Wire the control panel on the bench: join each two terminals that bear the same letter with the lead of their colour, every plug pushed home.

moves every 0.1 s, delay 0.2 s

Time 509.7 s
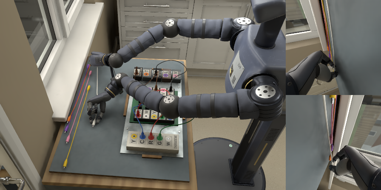C546 R437736542492553584400500490000t515537625i516559626m506545564r490543556l478541551e533679536 L446741439491553416599501489004t514467625i516441627m506455563r489457556l478459551e528695420

Lt500501500i499493499m500501507r500502506l500501504
Li499497499m500499504r500501504
Lt501496499m500500507r500501506l501501504
L500503500t502492498i501507499m500501503r500500503l501501503
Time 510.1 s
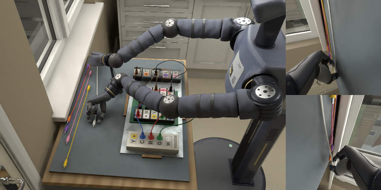C546 R437736542492553584400500490000t515537625i516559626m506545564r490543556l478541551e533679536 L446741439491553416599500489013t514472625i515433625m506456568r490458560l478460555e528695420

L500506500t502489497i502511498m500501499r500500499l501500499
L500509500t502487496i502514497
L501511500t502489497i502514497m500500497r500500497
L502512500m500500497r500500497l501499498
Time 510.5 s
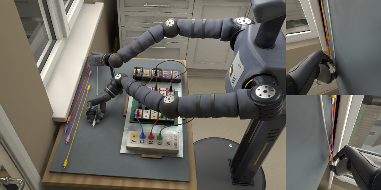C546 R438736543492553584400500490000t515537625i516559626m506545564r490543556l478541551e533679536 L445741439490553416599501489006t514466623i515433625m507457572r490459564l479461558e528696421

Lm500500497l501499498
Li502513496m500500497r500500497l500499498
Lt501499500i502511497m500500497l500500498
Lt501502501i501509498m500500497r500499497l500500498
